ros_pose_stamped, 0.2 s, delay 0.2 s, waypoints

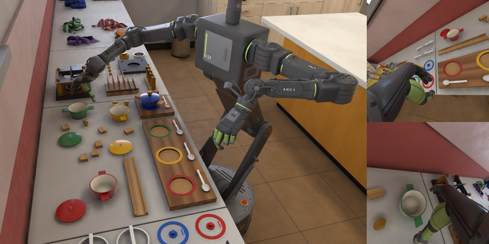R 541 -465 103, -1 0 -100, 36 -93 0, 96, tips 15 -22 118, 21 116 118, 4 116 120, -13 117 116, -28 114 95. L 384 336 229, 0 0 -100, -100 0 0, 23, tips 15 -28 124, 24 -66 126, 6 -65 125, -10 -40 66, -21 -39 59. Base. Camera 1114 915 936, -56 -61 -56, -76 65 4
right_pose: {position: {x: 0.5413, y: -0.4650, z: 0.1028}, orientation: {x: -0.983, y: -0.184, z: 0.004, w: 0.001}}
right_gripper: {position: 0.0960}
right_thumb: {thumb_x: 0.0151, thumb_y: -0.0219, thumb_z: 0.1175}
right_index: {index_x: 0.0210, index_y: 0.1159, index_z: 0.1185}
right_middle: {middle_x: 0.0039, middle_y: 0.1162, middle_z: 0.1196}
right_ring: {ring_x: -0.0126, ring_y: 0.1168, ring_z: 0.1156}
right_little: {little_x: -0.0282, little_y: 0.1137, little_z: 0.0952}
left_pose: {position: {x: 0.3841, y: 0.3355, z: 0.2291}, orientation: {x: 0.709, y: -0.706, z: -0.001, w: 0.001}}
left_gripper: {position: 0.0229}
left_thumb: {thumb_x: 0.0152, thumb_y: -0.0277, thumb_z: 0.1238}
left_index: {index_x: 0.0240, index_y: -0.0658, index_z: 0.1255}
left_middle: {middle_x: 0.0064, middle_y: -0.0655, middle_z: 0.1251}
left_ring: {ring_x: -0.0100, ring_y: -0.0399, ring_z: 0.0659}
left_little: {little_x: -0.0215, little_y: -0.0393, little_z: 0.0595}
base: {forward: 0.0000, left: 0.0000, turn_left: 0.000}

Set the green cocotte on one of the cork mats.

right_pose: {position: {x: 0.5629, y: -0.4696, z: 0.0837}, orientation: {x: -0.983, y: -0.184, z: 0.004, w: 0.001}}
right_thumb: {thumb_x: 0.0151, thumb_y: -0.0221, thumb_z: 0.1174}
right_index: {index_x: 0.0210, index_y: 0.1154, index_z: 0.1183}
right_middle: {middle_x: 0.0039, middle_y: 0.1154, middle_z: 0.1197}
right_ring: {ring_x: -0.0127, ring_y: 0.1181, ring_z: 0.1152}
right_little: {little_x: -0.0282, little_y: 0.1135, little_z: 0.0953}
left_pose: {position: {x: 0.3841, y: 0.3356, z: 0.2292}, orientation: {x: 0.709, y: -0.706, z: -0.001, w: 0.001}}
left_gripper: {position: 0.0236}
left_thumb: {thumb_x: 0.0154, thumb_y: -0.0270, thumb_z: 0.1239}
left_index: {index_x: 0.0239, index_y: -0.0666, index_z: 0.1252}
left_middle: {middle_x: 0.0065, middle_y: -0.0654, middle_z: 0.1251}
left_ring: {ring_x: -0.0101, ring_y: -0.0403, ring_z: 0.0658}
left_little: {little_x: -0.0214, little_y: -0.0396, little_z: 0.0591}
base: {forward: 0.0001, left: 0.0002, turn_left: 0.000}
